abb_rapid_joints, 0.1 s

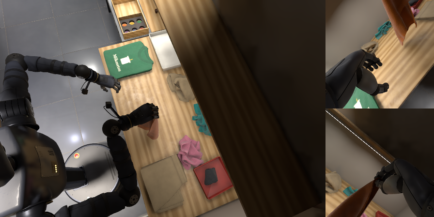R joints 63 7 -59 107 0 -90 57, 596 61 1273, 57 8 -82, 81 11 57, 0, tips 17 48 122, 23 58 127, 4 52 125, -12 48 122, -28 55 108. L joints -16 71 0 121 62 -44 6, 442 338 1033, 8 -4 -100, -90 42 -9, 50, tips 15 -14 124, 21 -79 125, 4 -79 125, -13 -79 122, -28 -81 110. Torso joints 857. Base. Camera 477 -191 2136, 18 27 -95, 92 -38 7
T_ROB_R: MoveAbsJ [63.0,6.8,-59.2,107.1,-0.2,-90.5,56.7], vmax, fine, tool0;
T_ROB_R: g_MoveTo 0.0;
T_ROB_R: Set_thumb [17.1,47.5,122.1];
T_ROB_R: Set_index [22.8,58.3,127.0];
T_ROB_R: Set_middle [3.8,52.5,125.3];
T_ROB_R: Set_ring [-12.3,47.8,122.0];
T_ROB_R: Set_little [-27.7,55.2,108.5];
T_ROB_L: MoveAbsJ [-16.0,71.5,0.0,120.8,62.5,-43.5,6.0], vmax, fine, tool0;
T_ROB_L: g_MoveTo 49.7;
T_ROB_L: Set_thumb [15.3,-14.3,124.1];
T_ROB_L: Set_index [21.3,-79.0,125.2];
T_ROB_L: Set_middle [4.1,-78.9,125.2];
T_ROB_L: Set_ring [-12.8,-79.1,121.8];
T_ROB_L: Set_little [-27.8,-81.1,109.6];
Set_torso [857.3];
Set_base [0.0,0.0,0.0];

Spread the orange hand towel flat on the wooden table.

T_ROB_R: Set_thumb [16.7,59.8,116.8];
T_ROB_R: Set_index [20.1,42.6,121.6];
T_ROB_R: Set_middle [4.6,47.4,122.3];
T_ROB_R: Set_ring [-12.3,47.7,122.0];
T_ROB_R: Set_little [-27.8,55.2,108.4];
T_ROB_L: g_MoveTo 49.9;
T_ROB_L: Set_thumb [15.5,-14.0,124.1];
T_ROB_L: Set_index [21.2,-79.2,125.2];
T_ROB_L: Set_ring [-12.8,-78.4,121.8];
T_ROB_L: Set_little [-27.7,-81.3,109.6];
Set_base [0.1,0.0,0.0];
